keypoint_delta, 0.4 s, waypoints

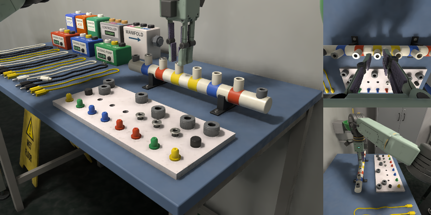R 40 197 717, 0 100 0, 71 0 -70, 30. Base. Camera 1099, -1 43 90, 100 2 0

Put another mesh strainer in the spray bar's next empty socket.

R473500450504501503498501497 B500500500
